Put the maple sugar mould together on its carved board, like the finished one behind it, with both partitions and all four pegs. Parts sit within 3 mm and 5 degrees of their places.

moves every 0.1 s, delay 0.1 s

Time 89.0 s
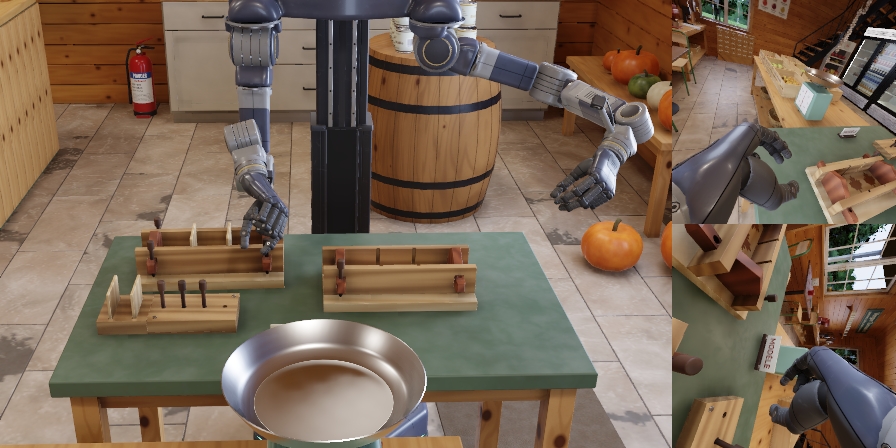C525 R458684615466571439588501452016t515525624i515569626m506543574r491540565l479539559e452688719 L613667637421562499498499600031t515476625i524431625m506430625r490460566l479460559e629638737

R455509490502500499500
R466514491502500498500
R478517492502500498500
R488518494
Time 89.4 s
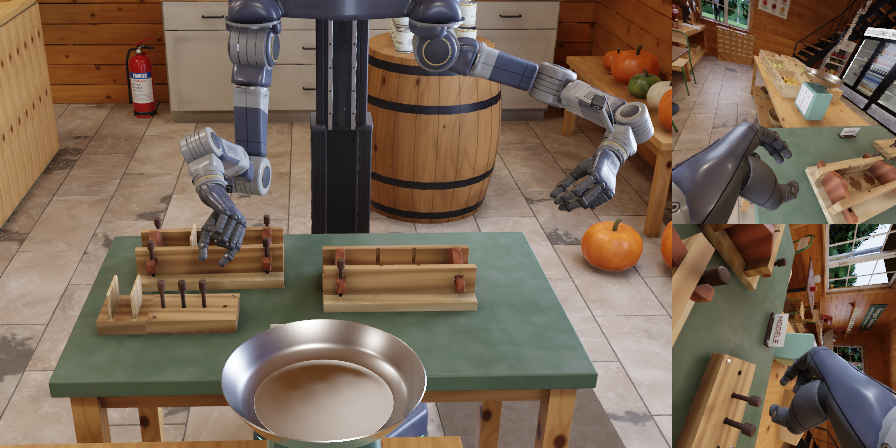C525 R439690610468575441588500453016t515525624i515569626m506543574r491540565l479539559e448686713 L613667637422562499498499600031t515476625i524431625m506430625r490460566l479460559e629638737

R494519495
R497518496
R497515496
R498509498
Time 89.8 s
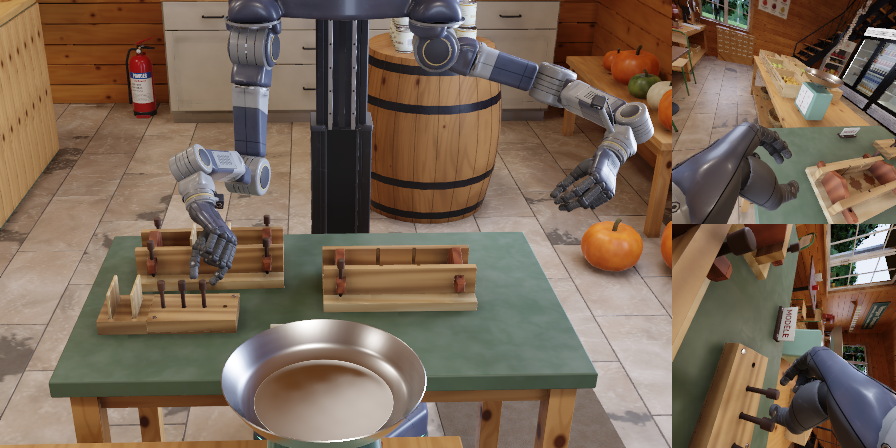C525 R437697608468575442588501453016t515525624i515569626m506543574r491540565l479539559e448687714 L613667637422562499498499600031t515476625i524431625m506430625r490460566l479460559e629638737

hold
hold
hold
Rt500505500i500493500
hold
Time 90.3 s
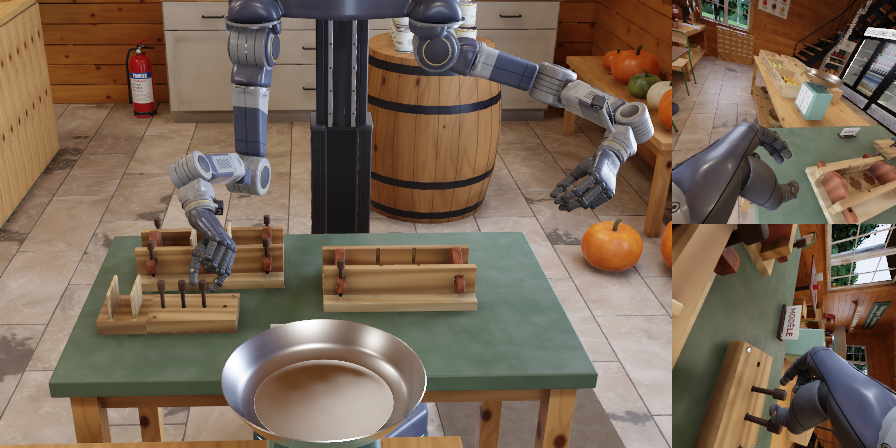C525 R436699607468575442588501453015t515526624i515568626m506543574r491540565l479539559e448687714 L613667637422562499498499600031t515476625i524431625m506430625r490460566l479460559e629638737

Rt500505500i500493500
Rt500505500i501493500
Rt500504500i501493500
Rt500505500i501492500
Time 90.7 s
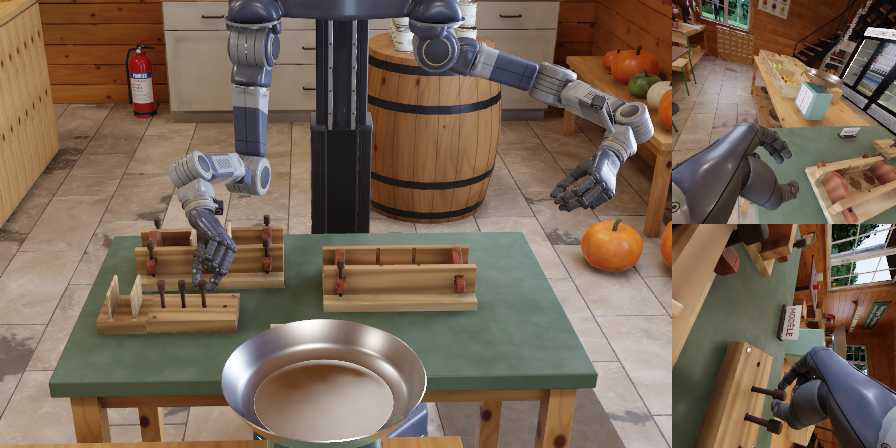C525 R436699607468575442588501453005t515531625i516559626m506543574r491540565l479539559e448687714 L613667637422562499498499600031t515476625i524431625m506430625r490460566l479460559e629638737

Rt500503499i501495498
Rt500506498i501493497m500500497r500501498l500500498
R499494501t501507498r500500497
R499484501t501509498i501492498m500500497l500500497
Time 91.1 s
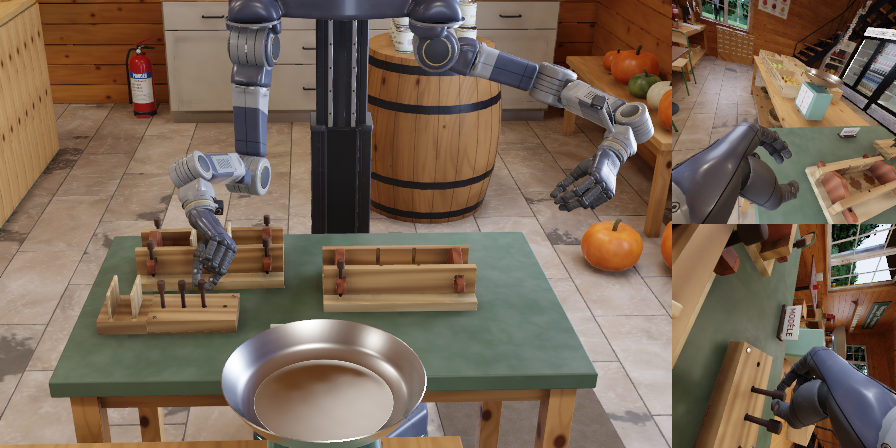C525 R436698607468575442588501453003t515532625i516557626m507544572r491540564l479539558e448687714 L613667637422562499498499600031t515476625i524431625m506430625r490460566l479460559e629638737

R501476503m500500497r500500497
R506473506501499501500i501491498m500500497l501501498
R517474513501497500500
R529477521500495500500m500500497r499501498l500501498
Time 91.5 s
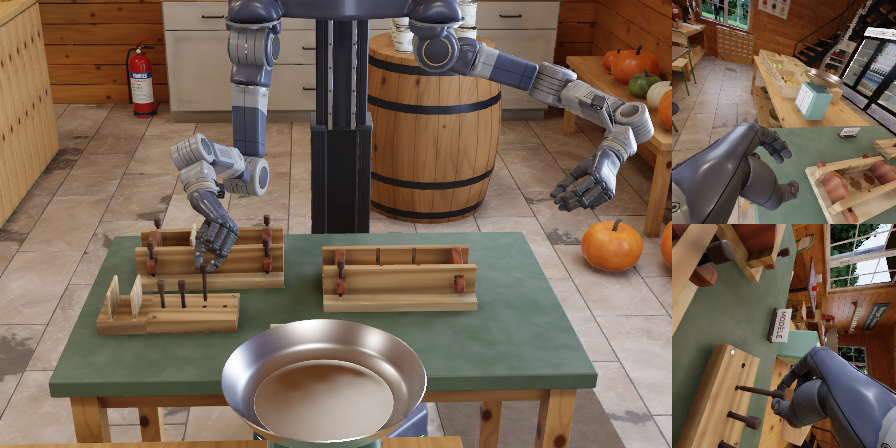C525 R440687610469575442589501454003t515533625i516558627m507544569r491540561l479540555e448686711 L613667637422562499498499600031t515476625i524431625m506430625r490460566l479460559e629638737

R538482528500494500500
R542485530500494500500
R543487531500494499500
R543489531500493499500
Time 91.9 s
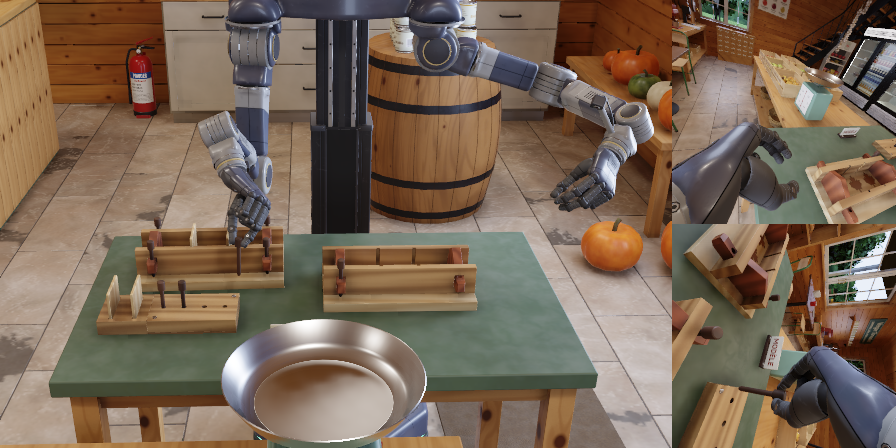C525 R459680622474575439593501463003t515532625i516557627m507544566r490541559l478540554e451688718 L613667637421562499498499600031t515476625i524431625m506430625r490460566l479460559e629638737

R543491531500493500500
R543491530500493500500
R543492531500493499500
R544493531500493499500
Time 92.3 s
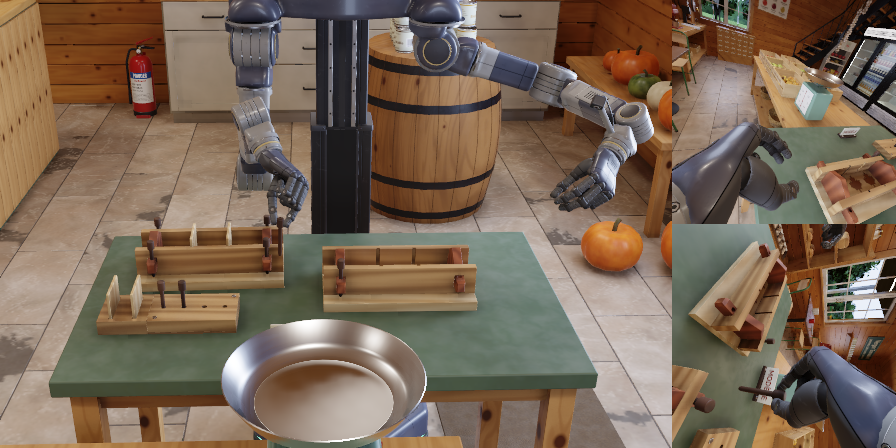C525 R478676635481575436596501473003t515532625i516557627m507544566r490541559l478540554e452689725 L613667637422562499498499600031t515476625i524431625m506430625r490460566l479460559e629638737

R544495531500493499500
R543497531500493500500
R538501527500494500500
R529508521500495499500
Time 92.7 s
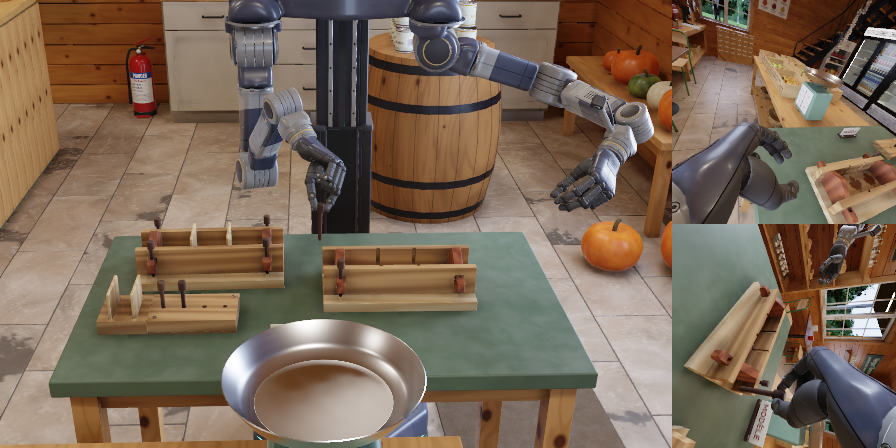C525 R497675648487575435598501482003t515532625i516557627m507544566r490541559l478540554e452689730 L613667637422562499498499600031t515476625i524431625m506430625r490460566l479460559e629638737

R518513514
R507517507
R500514502
hold
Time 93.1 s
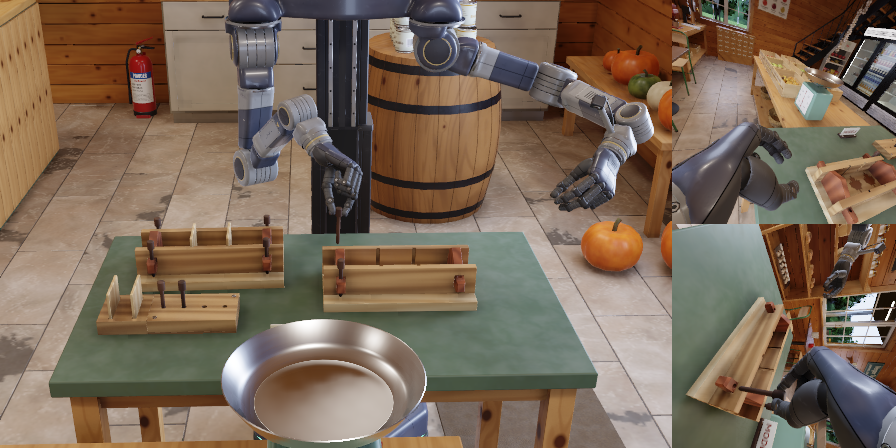C525 R503681651489575434599500484003t515532625i516557627m507544566r490541559l478540554e451689735 L613667637422562499498499600031t515476625i524431625m506430625r490460566l479460559e629638737

R499501500
L499499501
hold
R499500500
R499501497499500498500
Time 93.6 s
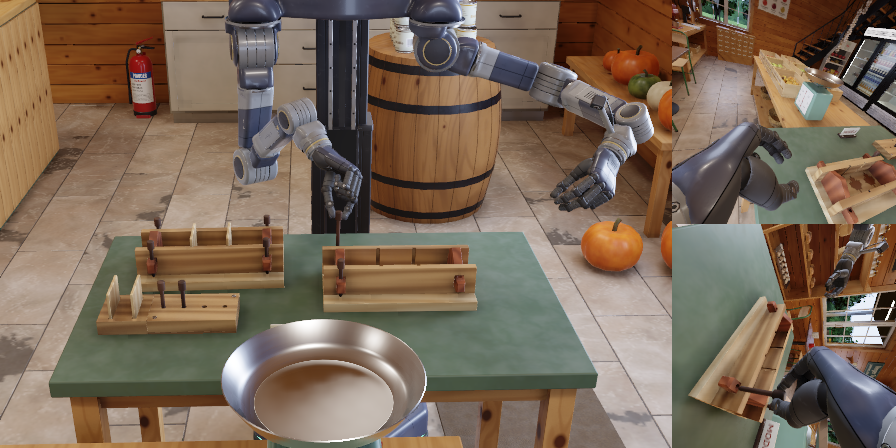C525 R503682651490575434599500485003t515532625i516557627m507544566r490541559l478540554e451689737 L613667637422562499498499600031t515476625i524431625m506430625r490460566l479460559e629638737

R499502496499500497500
R500502499
R499502501
R499502501
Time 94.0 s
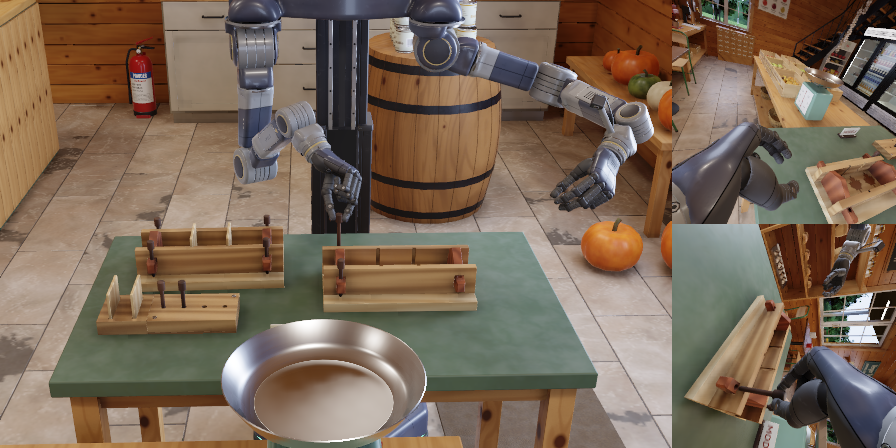C525 R503683650492575434599498485003t515532625i516557627m507544566r490541559l478540554e451689738 L613667637422562499498499600031t515476625i524431625m506430625r490460566l479460559e629638737

R499502501
R499504501
R499506501
R499506501
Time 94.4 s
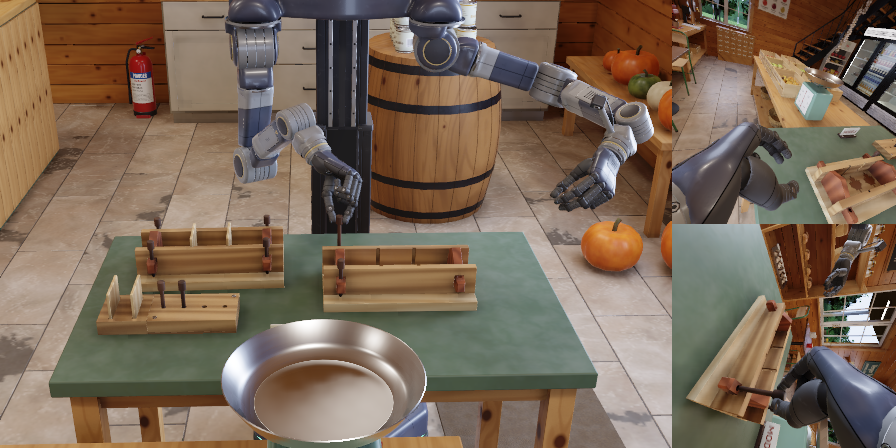C525 R503684650492574434599498485003t515532625i516557627m507544566r490541559l478540554e450689739 L613667637422562499498499600031t515476625i524431625m506430625r490460566l479460559e629638737

R499504501
R499502501
hold
hold
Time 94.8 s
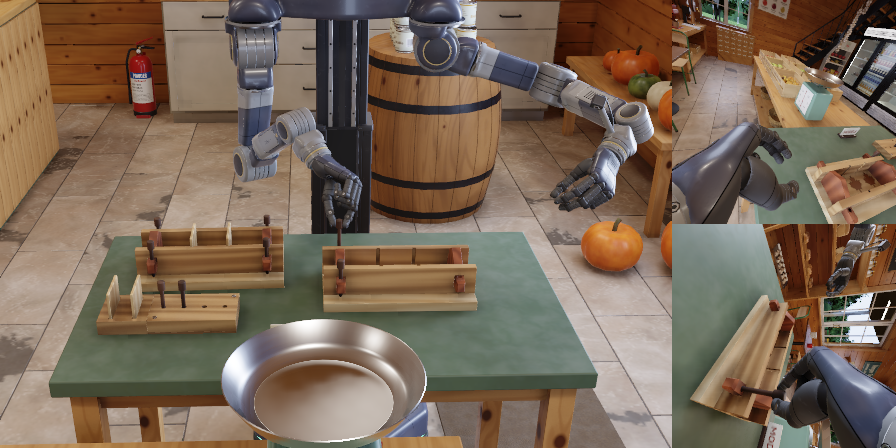C525 R503686650491574434599498485003t515532625i516557627m507544566r490541559l478540554e450689741 L613667637422562499498499600031t515476625i524431625m506430625r490460566l479460559e629638737

hold
hold
hold
hold
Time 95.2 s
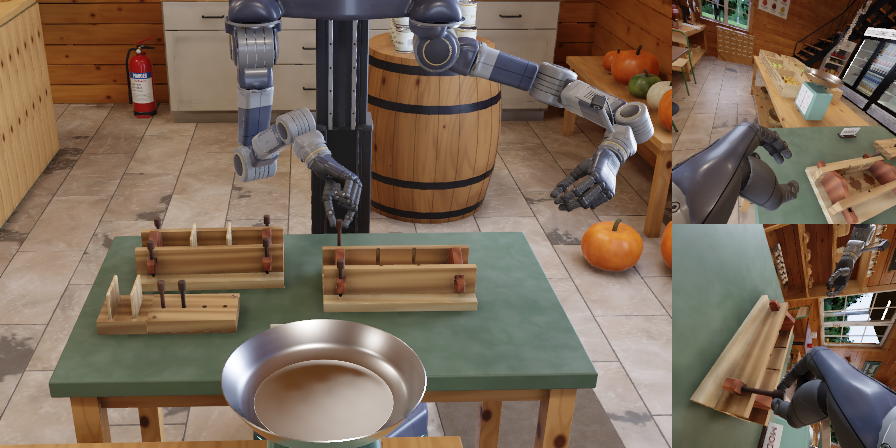C525 R503686650491574434599498485003t515532625i516557627m507544566r490541559l478540554e450689741 L613667637422562499498499600031t515476625i524431625m506430625r490460566l479460559e629638737

hold
hold
hold
hold
